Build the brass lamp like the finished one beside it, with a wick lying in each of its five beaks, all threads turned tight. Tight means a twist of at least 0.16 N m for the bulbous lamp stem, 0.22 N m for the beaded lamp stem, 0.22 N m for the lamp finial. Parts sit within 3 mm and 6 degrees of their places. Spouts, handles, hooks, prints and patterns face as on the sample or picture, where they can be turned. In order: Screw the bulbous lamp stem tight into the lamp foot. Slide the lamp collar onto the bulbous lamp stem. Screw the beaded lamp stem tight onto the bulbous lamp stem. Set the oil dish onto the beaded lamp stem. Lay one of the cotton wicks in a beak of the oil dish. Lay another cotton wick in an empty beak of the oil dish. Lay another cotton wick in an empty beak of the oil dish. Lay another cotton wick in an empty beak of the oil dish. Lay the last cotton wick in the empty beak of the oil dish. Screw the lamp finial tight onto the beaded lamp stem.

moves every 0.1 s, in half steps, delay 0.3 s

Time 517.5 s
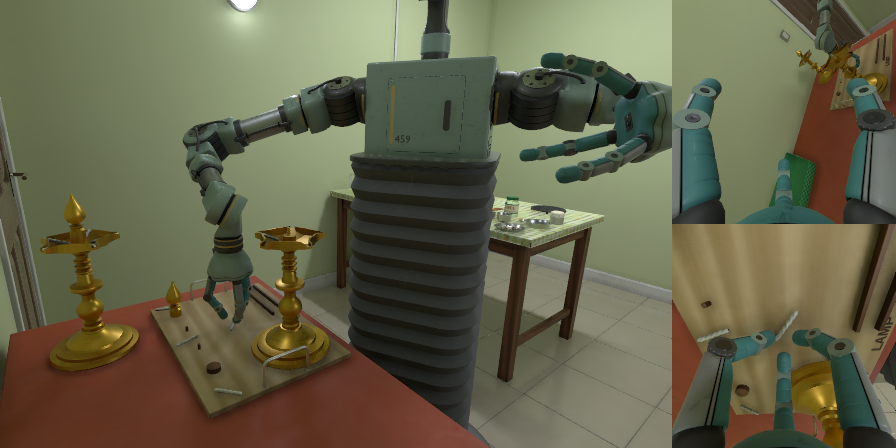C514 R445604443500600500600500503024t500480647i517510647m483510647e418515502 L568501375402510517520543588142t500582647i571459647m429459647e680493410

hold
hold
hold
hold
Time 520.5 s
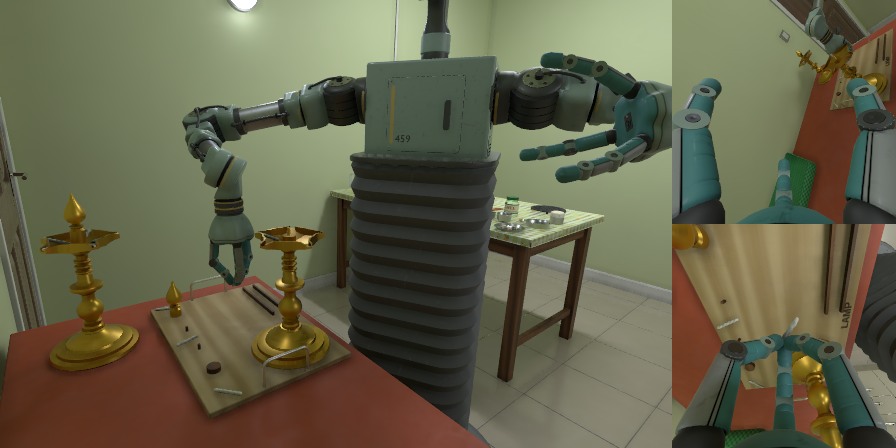C514 R447577448504600500600496500001t500490645i507504645m494504645e415500511 L568501375402510517520543588142t500582647i571459647m429459647e680493410

R558398485
R567404476501502494500
R575416467501502494500e502480412
R582426458501502494500e506482398
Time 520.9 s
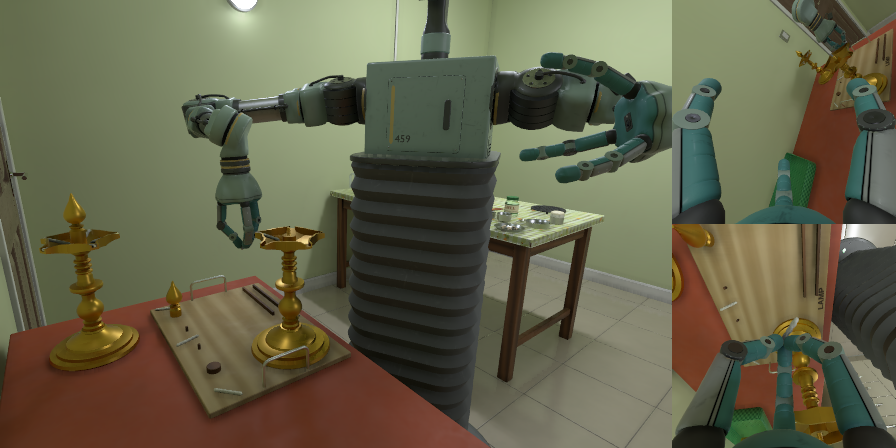C514 R454557448507600499600493500001t500490645i507504645m494504645e414494508 L568501375402510517520543588142t500582647i571459647m429459647e680493410

R585448454501500494500e512490391
R581470455
R561498468500500496500
R538512480
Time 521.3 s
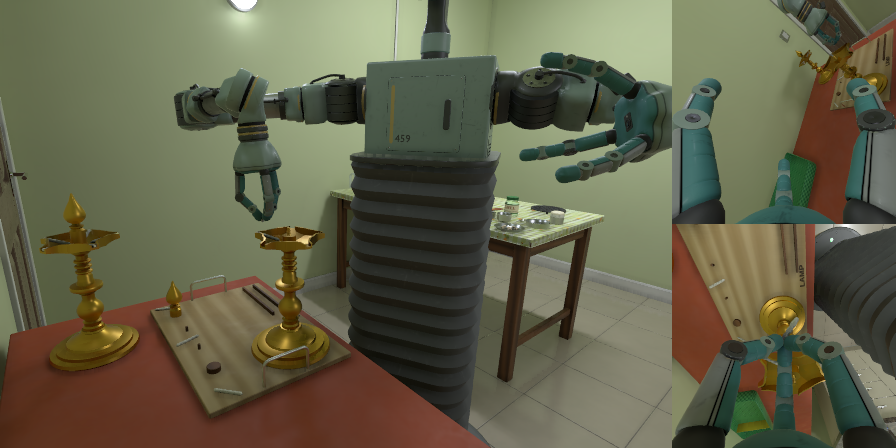C514 R468542441510599500599490498001t500490645i507504645m494504645e415491490 L568501375402510517520543588142t500582647i571459647m429459647e680493410

R515514493
R504508500
hold
hold
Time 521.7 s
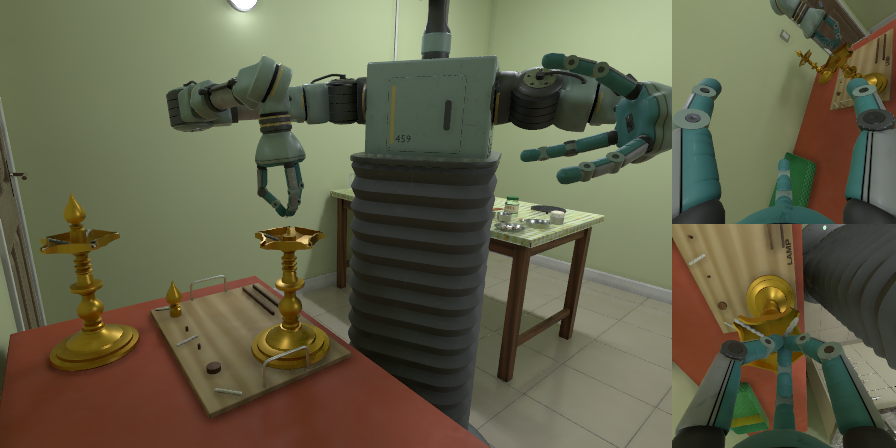C514 R478542434512599500599488498001t500490645i507504645m494504645e417493479 L568501374402510517520543588142t500582647i571459647m429459647e680493410

hold
R500514502
R502530502
R504536504500502502500
